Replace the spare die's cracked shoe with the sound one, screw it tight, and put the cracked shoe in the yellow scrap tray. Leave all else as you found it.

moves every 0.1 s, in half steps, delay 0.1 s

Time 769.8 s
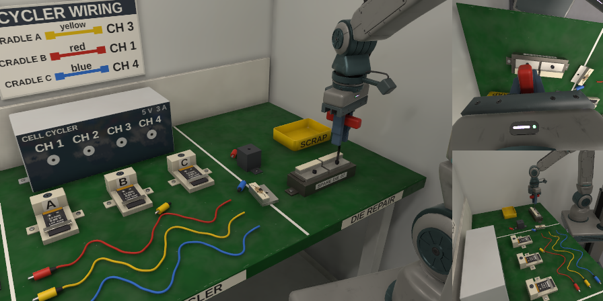C528 R564598442500600500429500430017e582498366

R500496500500444500500
R500498500500410500500
R500500500500394500500
R500500498500390498500
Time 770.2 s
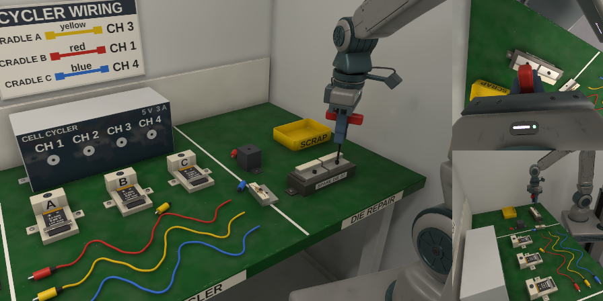C528 R564597442500600500472500404017e583498365

R500500498500390498500
R500500498500390500500
R502500498500390500500
R502500500500390500500
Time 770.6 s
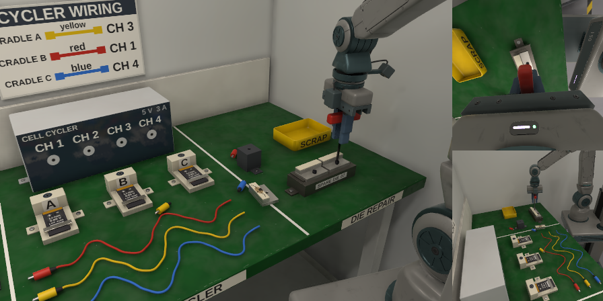C528 R564597441500600500552500414017e583498365

R502500500500392498500
R502500500500392498500
R502498498500390500500
R502498500500390500500
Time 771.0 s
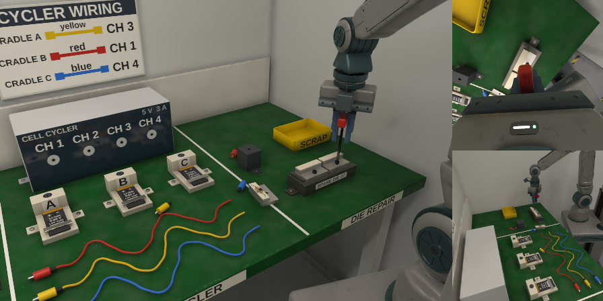C528 R564597441500600500598500480017e583498365

R502500500500390498500
R500500502500390498500
R500500502500390500500
R502500502500390500500
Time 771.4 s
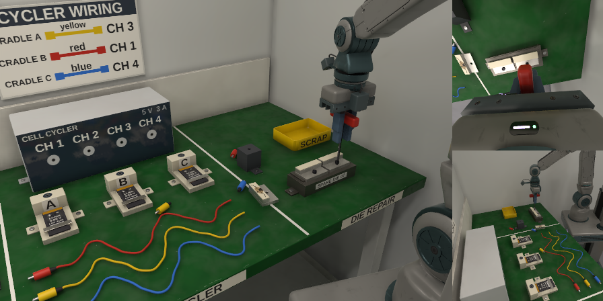C528 R565597442500600500581500559017e583498365

R502500500500390500500
R500500500500390498500
R500500502502390498500
R500500502500398500500
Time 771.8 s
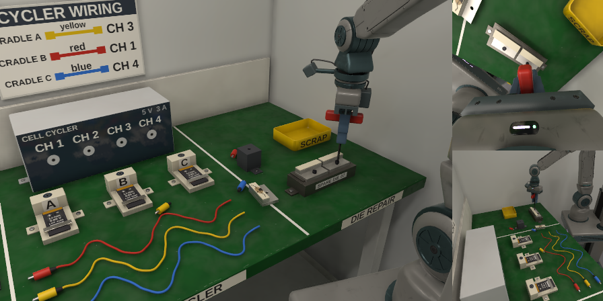C528 R565597442501600500522500598017e583498365

R500500500500438500500
R500502500500478500500
R500504500
R500506500
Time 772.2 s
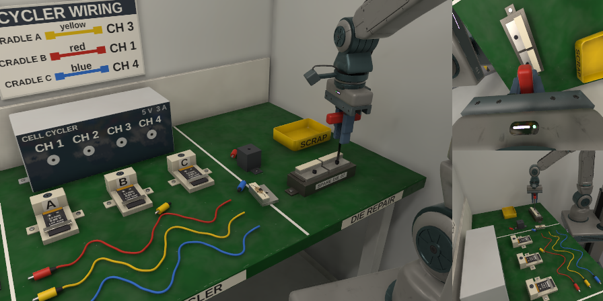C528 R565597442501600500473500596017e583498366

R500506500
R500508500
hold
hold
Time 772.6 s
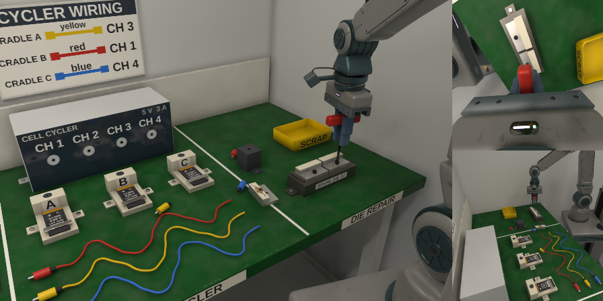C528 R565598442500600500473500596017e582498366

R502504500500546500500
R502504500500594500500
R502504498500612500500
R500504498500614500500
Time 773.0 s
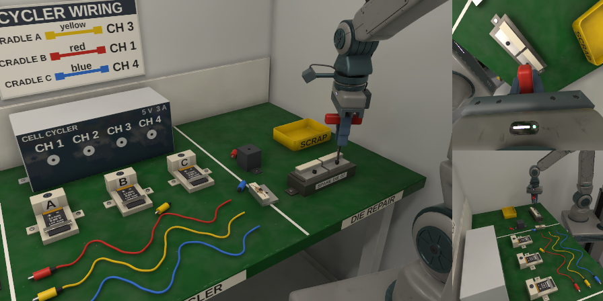C528 R565598442500600500517500599017e582498366

R500504498500614500500
R500504500500614500500
R500504500500614500500
R500504500500616500500
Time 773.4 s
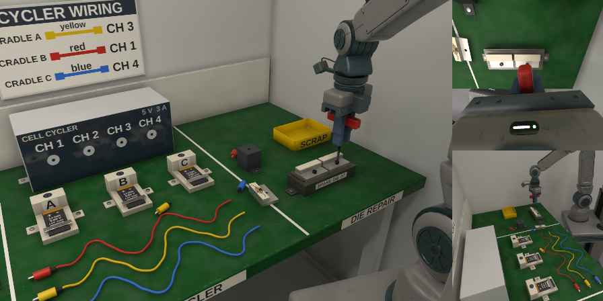C528 R565598441500600500590500543017e582498366

R500504500500616500500
R500504500500614502500
R500504500500614500500
R498504500500614500500
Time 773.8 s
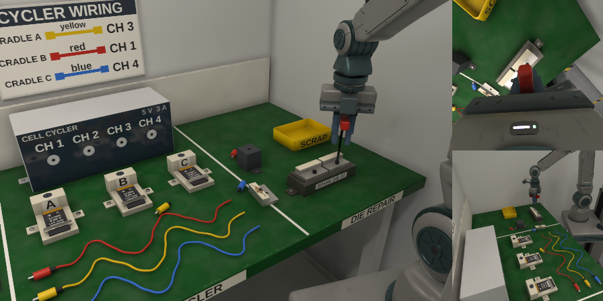C528 R564598441500600500592500460017e582498366

R498504500500614500500
R500504500500614500500
R500504502500614500500
R500504502500614500500
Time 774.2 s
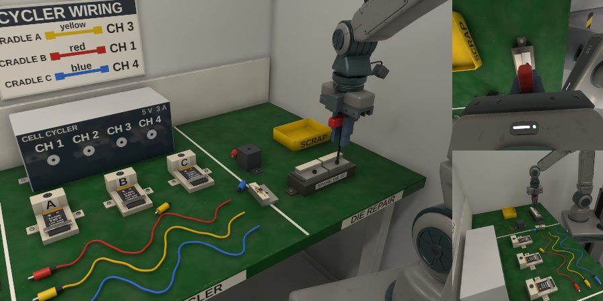C528 R564599441500600500530500405017e582498366

R500504502500614500500
R500504502502616500500
R500504502502616500500
R502502502500606502500
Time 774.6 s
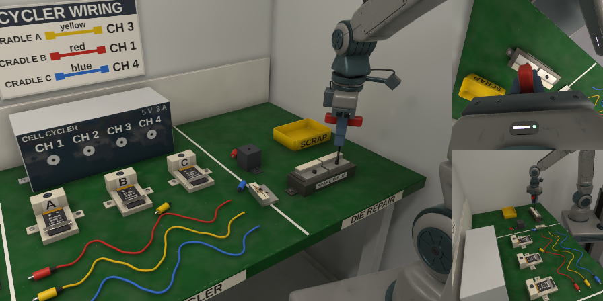C528 R564599442501600500448500415017e582498366

R502500502500560502500
R500494500500514500500
R500492500502490498500
R500492500502476498500
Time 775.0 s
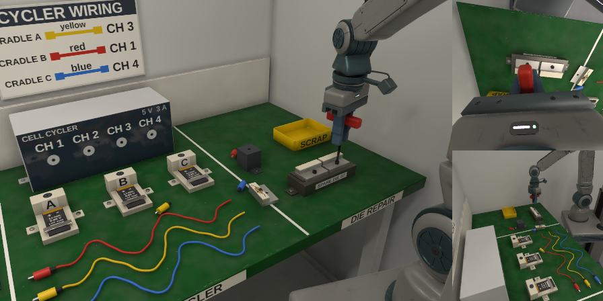C528 R564598442500600500430500428017e582498366

R500496500500444500500
R500498500498410500500
R500500498500394500500
R500500498500390500500
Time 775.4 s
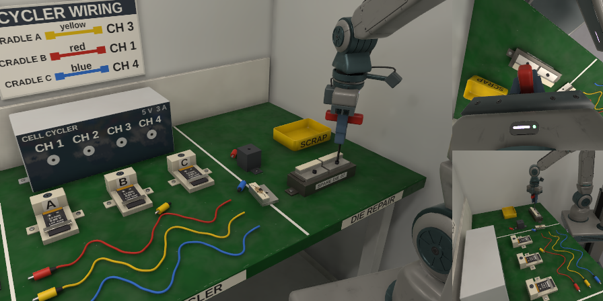C528 R564597442500600500472500404017e582498366

R500500498500390500500
R500500500500390500500
R500500498500392500500
R502500498500392498500
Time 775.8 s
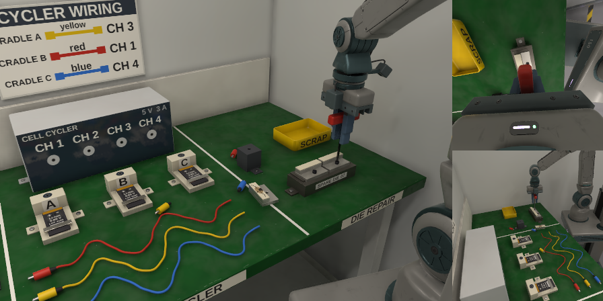C528 R564597441500600500560500420017e583498365

R502500500500390498500
R502500500500390500500
R502500500500390500500
R502498500500390500500
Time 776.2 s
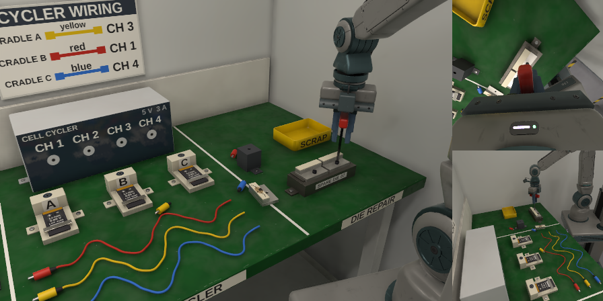C528 R565597441500600500600500490017e583498365

R502498500500390500500
R502500500500390498500
R500500500500390498500
R500500502500390500500
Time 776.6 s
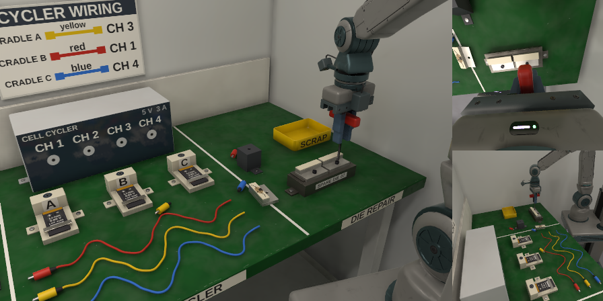C528 R565597441501600500574500567017e583498365

R500500502500392500500
R500500502500392500500
R500500502502390500500
R500500502502396500500
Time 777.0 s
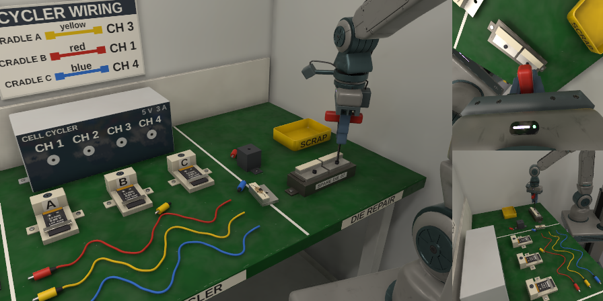C528 R565597442500600500502500600017e583498366

R500500500500436500500
R500502500500478500500
R502504500
R502506500
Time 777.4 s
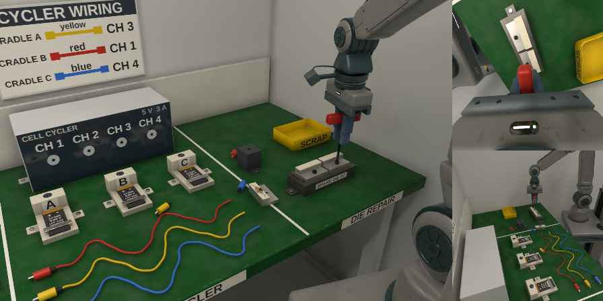C528 R565598442500600500473500596017e583498366

R500508500
R500508500
hold
R500504500
hold
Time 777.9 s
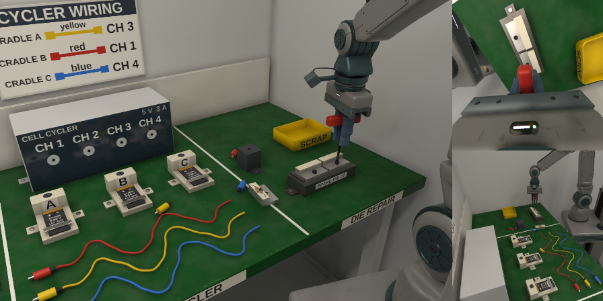C528 R565599442500600500473500596017e583498366

hold
R500504500500546500500
R500504500500594500500
R500504498500612500500
R500504498500614500500
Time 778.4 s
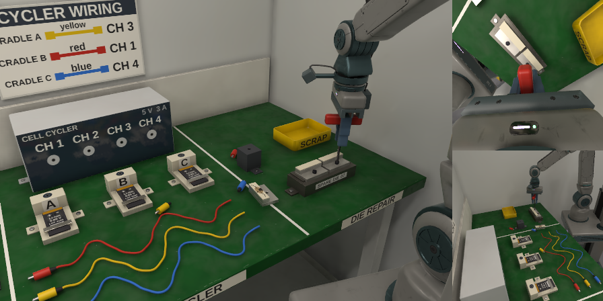C528 R565599442500600500517500599017e583498366

R500504500500616502500
R500504500500616502500
R500504500500614500500
R498504500500614500500
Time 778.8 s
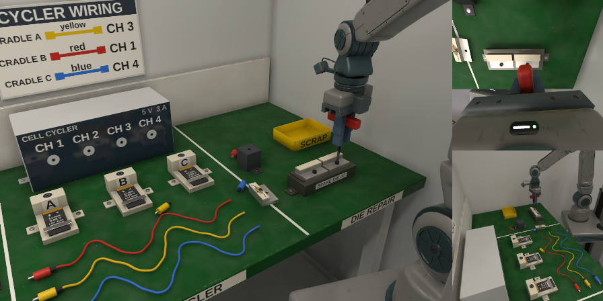C528 R565599441500600500591500542017e583498366

R498504500500614502500
R498504500500614502500
R498504500500616500500
R498504502500616500500
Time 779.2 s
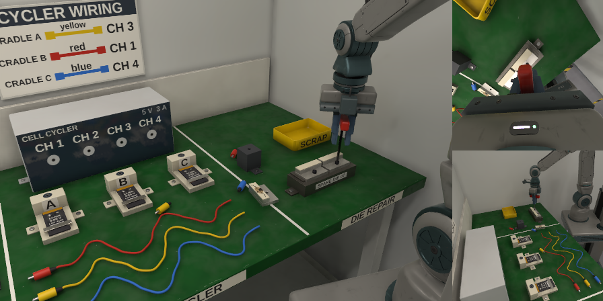C528 R564599441501600500592499460017e582498366

R500504502500614502500
R500504502500614502500
R500504502500614500500
R500504502500614500500
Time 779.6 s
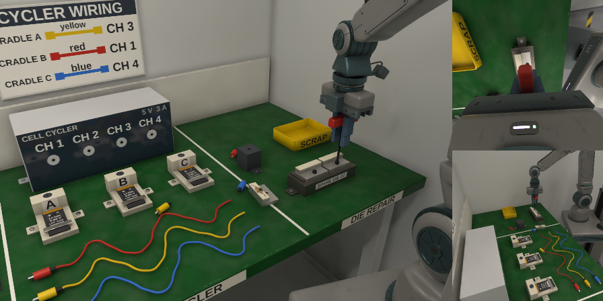C528 R564599442500600500540500408017e582498366

R500504502502616500500
R500504502502616500500
R500504502500614500500
R502504502500606500500
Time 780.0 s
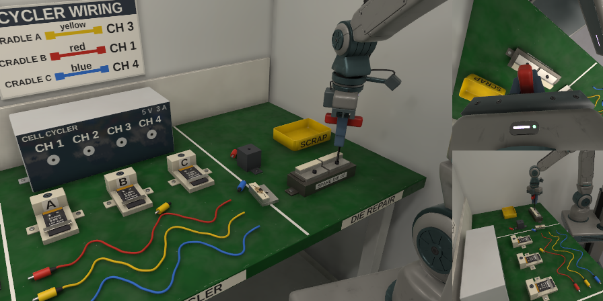C528 R564599442500600500448500415017e582498367

R502500502500562500500
R500496500502514500500
R500492500502490500500
R500490500502476500500
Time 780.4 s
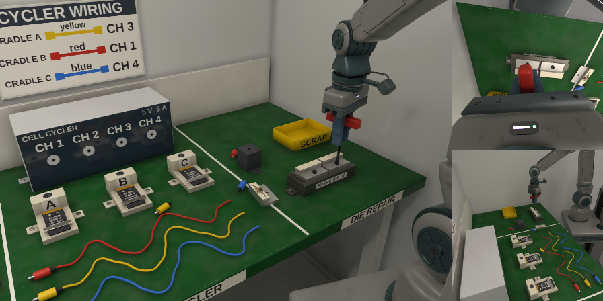C528 R564598442500600500430500429017e582498366

R500496500500444500500
R500500500500410500500
R500500500500394500500
R500500498500390498500
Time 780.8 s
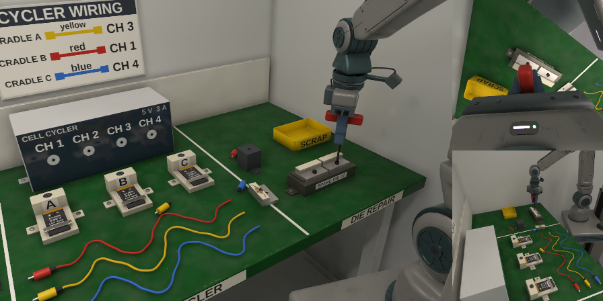C528 R564598442500600500481500402017e583498366

R500500498500390498500
R500500498500390500500
R500498498500390500500
R502498498500390500500
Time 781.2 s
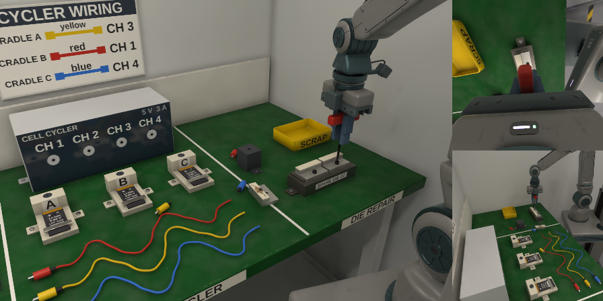C528 R564597442500600500560500420017e583498365

R502500500500392498500
R502502500500392498500
R500500500500390500500
R502500500500390500500
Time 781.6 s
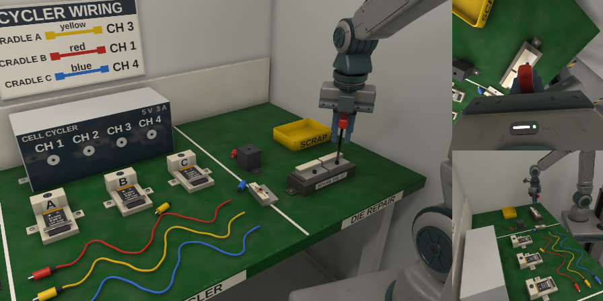C528 R564598441500600500599500489017e583498365

R502500500500390498500
R502500500500390498500
R500498500500390500500
R500500502500390500500
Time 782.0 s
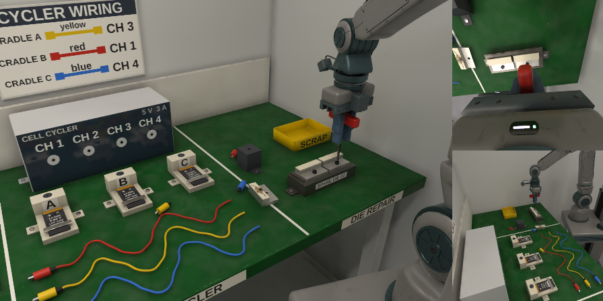C528 R565597441500600500575500566017e583498365

R502500502500390500500
R502500502500390498500
R500498500502390500500
R500500500502398500500
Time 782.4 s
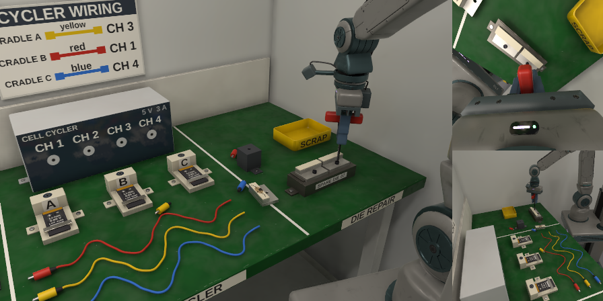C528 R565598442501600500512500599017e583498366

R500502502500438500500
R500502502500478500500
R500504500500496500500
R500506498
